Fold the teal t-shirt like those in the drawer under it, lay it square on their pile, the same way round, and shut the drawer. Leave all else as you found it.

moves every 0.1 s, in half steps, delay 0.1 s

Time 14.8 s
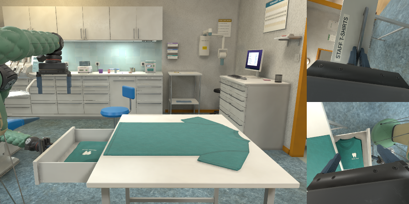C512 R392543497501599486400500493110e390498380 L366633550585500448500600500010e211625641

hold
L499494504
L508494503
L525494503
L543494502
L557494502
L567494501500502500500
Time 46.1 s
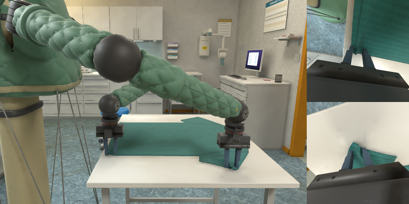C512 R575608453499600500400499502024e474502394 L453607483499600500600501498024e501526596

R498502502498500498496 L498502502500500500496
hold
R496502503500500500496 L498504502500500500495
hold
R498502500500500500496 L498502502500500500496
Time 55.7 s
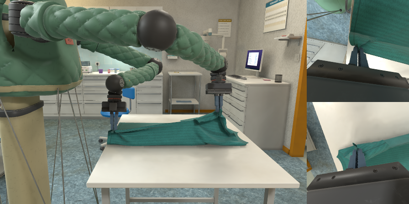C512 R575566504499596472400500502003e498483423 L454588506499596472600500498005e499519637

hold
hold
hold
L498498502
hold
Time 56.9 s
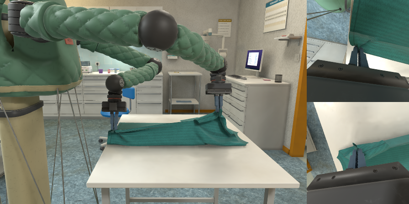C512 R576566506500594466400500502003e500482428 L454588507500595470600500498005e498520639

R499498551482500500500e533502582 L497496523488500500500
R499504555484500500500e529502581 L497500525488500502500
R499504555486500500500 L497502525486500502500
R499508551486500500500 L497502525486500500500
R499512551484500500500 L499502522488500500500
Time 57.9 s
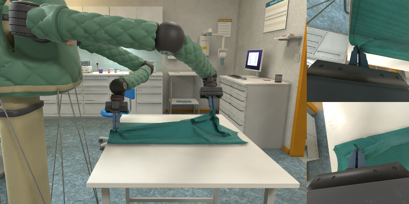C512 R576574533499579439400500502003e510486466 L454590519499585447600500498005e483525668

R499528538486500498500e504528592 L498512516488500500500
R499530538486500500500 L498514516488500500500
R499532534486500500500 L498514514488500500500
R498536533484500500500 L498516512488500500500
R498538531486500500500 L498516512488500502500
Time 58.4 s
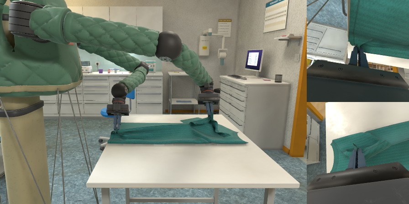C512 R576583543499570428400500502003e510493487 L454594524499578438600499498005e474527679

R498538529486498500500 L497516510486500502500
R499538524486498498500 L497516510486500500500
R497540523486500500500 L497516508488500500500
R496542519486500500500 L497518508488498500500
R496542515490500499500 L497518506492500501500
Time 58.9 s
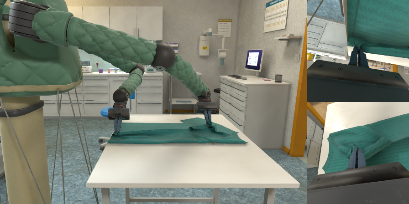C512 R576595551498559420400500502003e505505506 L454599527499570428600500499005e466530687

R498540512494498499500 L497518506494500501500
R499534508 L498514502
R497522504 L498510500
R496510501e482522543 L498504498
Re485514538
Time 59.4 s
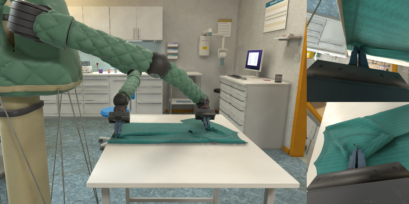C512 R576603553499557418400500501003e501511515 L454603528499568427600500499005e463531688

hold
L498500498
R497498496
R497490490 L497494494
R496480482 L497490492
R494466471502502500500 L498484488
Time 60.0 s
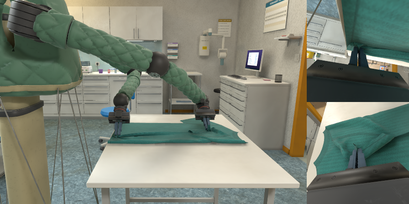C512 R576602552499557418400500501003e502509512 L454602528499568426600500499005e463531688

R494458467 L498482486
R493454463502500500500 L496480484
R491454465502500502500 L496478486502502500500
R493454465502502500500e510474468 L498478488
R495454464502502500500e510474472 L498478486
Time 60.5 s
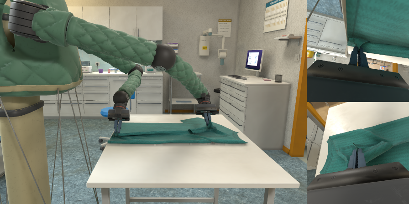C512 R575591544499559419400500501003e508500496 L455598525499569427600500498005e467530685

R495454464e508474473 L496480484
R493456465502500502500e509468477 L496480484
R493456463e507456477 L498480484
R493458461502502500500e507464479 L498482484
R494460458504502499500e504474467 L498484484
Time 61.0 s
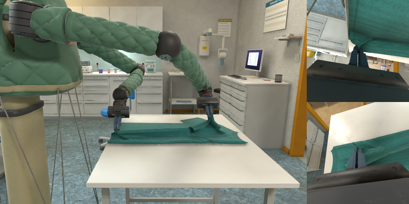C512 R574580534499560420400500501003e511486484 L455593521498568427600500498005e469530682

R494462456e504482467 L498484482
R494466454 L497486480
R494468454502500500500 L497488480
R494468454504500499500e500470470 L497488480
R494470452e502458482 L497488480
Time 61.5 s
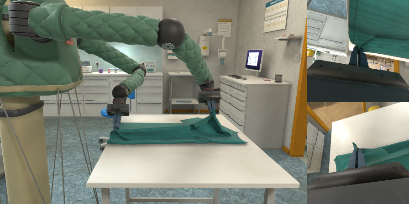C512 R573571522499562422400500502003e511477470 L455589517498569427600500498005e472531678

R494468452504500501500e499464478 L497490480e520492481
R494472452e496482468 L497492480e520490481
R493474448504502499500e495488462 L499492476
R493484448 L499496474
R493496446 L498502470
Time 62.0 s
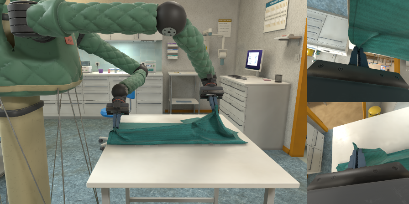C512 R572565509498564423400500502003e510467457 L455587511498568427600500498005e476532672

R493508448 L496510470
R493516448 L496512470
R494522456 L498514472
R495530480498500500500e501524510 L498516482
R495536507496500501500 L497516496
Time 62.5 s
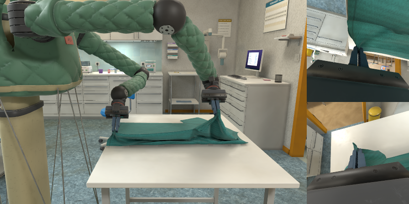C512 R571569496498564423400500503003e508469450 L455591503498569427600500498005e477537665

R496534531494500501500 L499512510498500500500
R497530541494500501500 L498508516
R498526545496500499500 L498508516
R496528545496498499500 L498506514
R498526543496498499500 L498506514
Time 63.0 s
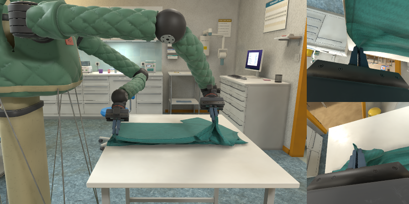C512 R571579506498561420400500503003e510478462 L455594506498568426600500498005e475537669

R497528541496500501500e505544568 L498508514498500500500
R497530541496500501500e503542570 L498508514
R499530540496500499500 L500508512
R497532539 L499508510
R499532538498500500500 L499508510
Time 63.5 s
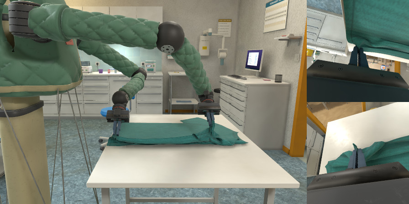C512 R571587517498557418400500503003e511486476 L455597511498567426600500498005e472537673

R497534539 L497508510
R497534537498498500500 L497508508
R499532536 L497508508
R499532536498500498500 L497508508
R498526529e488540564 L497506506
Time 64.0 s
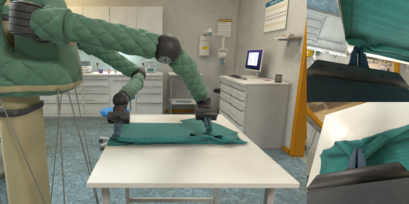C512 R571597528498555417400499502003e509497490 L456599514498567426600500498005e470536676

R497518521 L499506504
R499506510 L498502502
hold
hold
hold
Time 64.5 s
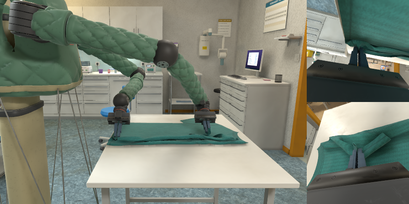C512 R571601533498555416400500502003e508499494 L456600515498567426600500498005e470536677

hold
hold
R496498497 L496498499
R495498495 L496498497
hold
hold
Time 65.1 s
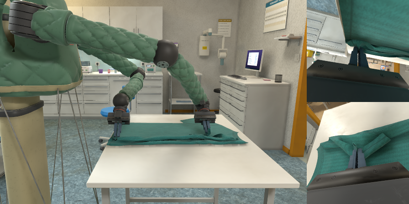C512 R571601532498555416400500502003e508499494 L455600515498567426600500498005e470537677

hold
R499484494 L498496498
R499470490 L497492496
R500454484502500500500 L497486494
R500444482 L495482493
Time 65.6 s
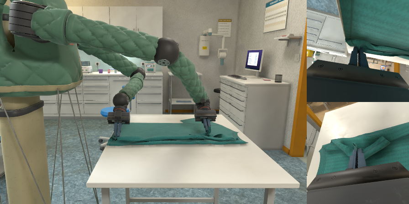C512 R571596531498555417400500502003e509495490 L455599514498567426600500498005e470536676

R499438478502500502500 L495480493e514482496
R497440480502500502500 L497482494500500498500e514482496
R499438480502500500500 L497482494
R500442482502500500500 L495482495
R501442478502500500500e504468485 L497480492
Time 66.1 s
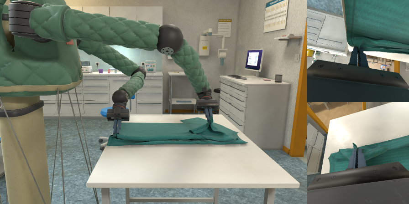C512 R572580526499557418400500502003e511483480 L455594513499567426600500498005e472535676

R501442476504500499500e504464483 L497482492
R498444472504500499500 L497482490502500500500
R497446466506502499500 L496482486
R499452462506502501500 L496484484502500500500
R498454458506500501500 L496486484504500499500
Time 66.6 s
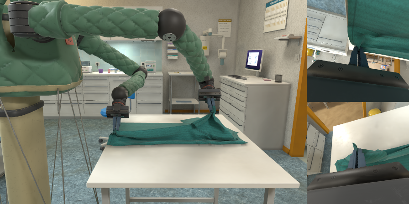C512 R572566518498561421400500502003e511471468 L455590511499568426600500498005e474534673

R498454456506500499500 L496486484504500499500
R498456456506500499500 L496486482504500499500
R498460456508500501500e493480461 L496486482504500499500
R500462452508500501500e490476459 L496488482504500499500
R499472446506500499500 L495492480504500499500
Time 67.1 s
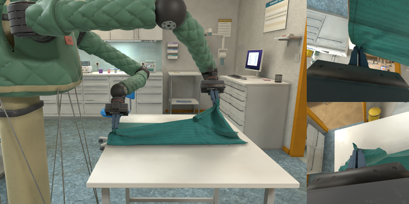C512 R573556506498566425400499502003e509462453 L455587507499570429600499498005e478534667

R498484442506500499500 L497496476504500501500
R498498440506500499500 L497500474504500501500
R498506438506502499500 L497500474504500499500
R496510440506500499500 L497502474504500499500
R496510442506500499500e487510461 L497504476504500499500
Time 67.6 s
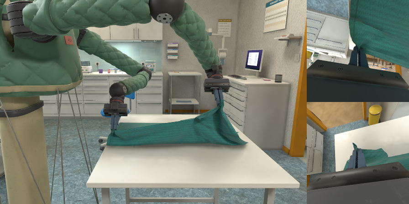C512 R573556490499570429400500502003e504460438 L454587500499573432600500498005e482535659

R497512444506500499500e490506471 L495504476
R499514444506500501500e488514467 L495504480504500499500
R499520448506500499500e490520473 L495506480
R497528448504500499500e491526475 L497508480502500500500
R498530454504500499500e494526483 L498510484502500500500
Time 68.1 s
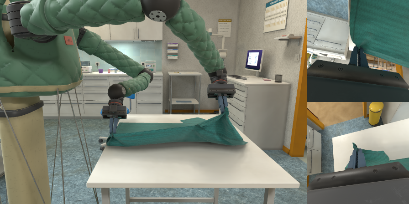C512 R573561474499574433400500502003e500461426 L454589494499575434600500498005e485538651

R496534454504500499500 L498510484504500499500
R496534456504500499500 L496510486
R496534456 L496510486502500500500e508496481
R497526466502500500500 L496508488e508492485
R499518476502500500500 L497504492502500500500
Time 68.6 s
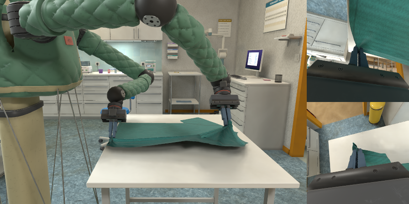C512 R573571462498576435400499502003e496466419 L454592489499576435600499498005e486539645

R499508490 L498502498
hold
hold
R498496502 L496498503
hold
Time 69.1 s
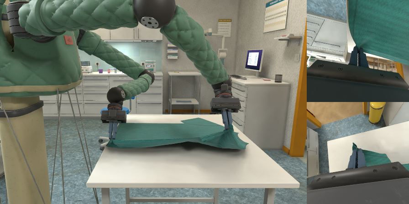C512 R573573461498576435400499502003e496467418 L454593489499577436600499498005e486539644

hold
R496496503 L496498503
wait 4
R498496502
hold
hold
R499496508 L499498504
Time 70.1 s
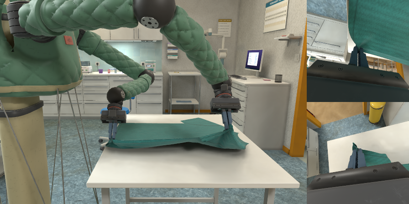C512 R573573461498576435400499502003e496467418 L454593489499577436600499498005e486539645

R498496518498500498500 L497498508498500500500
R498496533496500499500 L498496514
R498498545496500499500 L499496520498498500500
R499498551494500501500 L499496522496498501500
R499498553494498501500 L497498521496500501500
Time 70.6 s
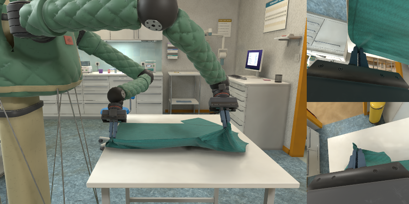C512 R573573470498574433400500502003e500468425 L454593493499575434600500499005e484539650

R498498549494500499500e524512555 L499498520496500501500
R496500549494500499500 L497498521
R498498549494500499500 L497498521496500501500
R499500551494500499500 L498498518
R499498551492500501500 L498496518496500501500
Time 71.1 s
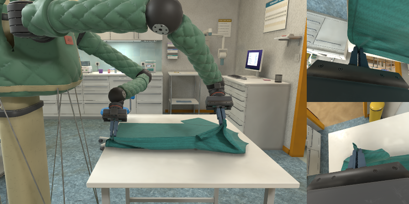C512 R573574483499570429400501502003e504470437 L454593498499573432600500499005e481538657

R498498549492500501500 L496498519
R496500549494500499500e518518562 L496500519496500501500
R498502547494500499500 L496498517
R498502547494500501500 L496500517496500499500
R496506547494500501500 L498502516
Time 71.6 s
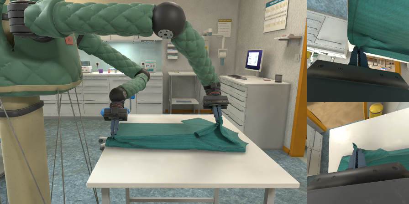C512 R573575497499565424400500502003e508473451 L454593503499571429600500499005e477538664

R498510545494500499500 L498502514496500501500
R498514545494498499500 L498502512
R500516544494498501500 L498504512498500500500
R498516545494500501500e507532568 L498504512496500501500
R498516543496500499500e510532571 L498506512
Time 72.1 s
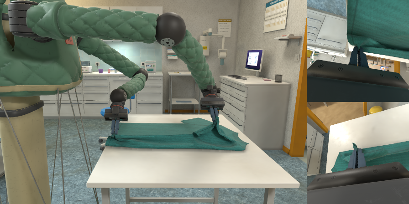C512 R573579509499561420400500502003e511479464 L454594507499569427600500499005e474538669

R500516542496500499500 L497506510498500500500
R497520541496500501500 L497504510496500499500
R497522537496500499500 L497504510
R497528535496500499500 L497508508498500500500
R498532531496500501500 L497510508
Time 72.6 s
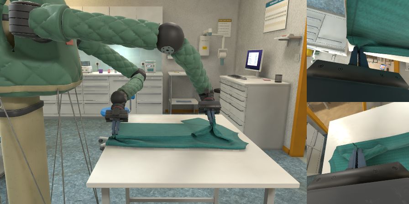C512 R573586521499557418400501502003e511486478 L454596511499566425600500499005e471538673

R498536529496498501500 L499510510498500500500
R498536529496498499500 L499508508
R498536527e490546562 L497508508498500500500
R498538527498500500500 L497508508498500500500
R499530522498500500500 L499508508498500500500
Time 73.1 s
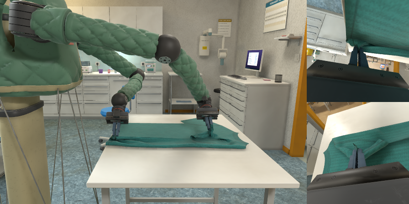C512 R573596529499554416400500502003e509496491 L454599514499565424600500499005e468538677

R496524517498500500500 L499506504
R497512508 L498502502
hold
R498498498
hold
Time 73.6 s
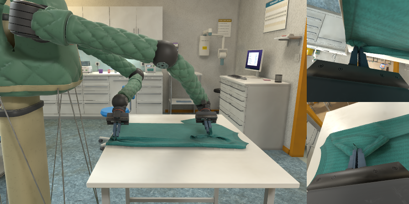C512 R573600532499553415400500502003e508500495 L454600515499565424600500499005e467538678

hold
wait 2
R497496496 L497500496
R499496494
L497498496
R498498498
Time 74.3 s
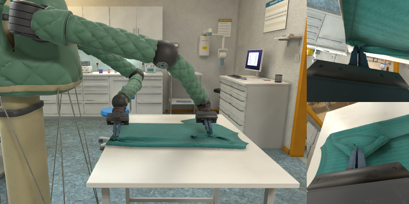C512 R573600531499553415400500502003e508500494 L454600514499565424600500499005e467538678

hold
hold
hold
R497496496500500500527 L498498498500500498525
hold
hold
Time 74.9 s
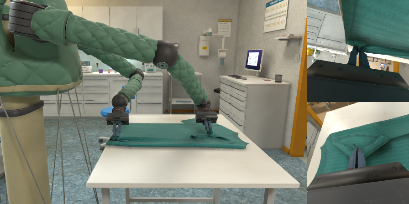C512 R573600531499553415400500502014e508500495 L454600514499564423600500499029e467539678

hold
hold
hold
R496496503 L496498501500500500503
R497494510 L497496508
R497490521502500500507 L496492519502502500505
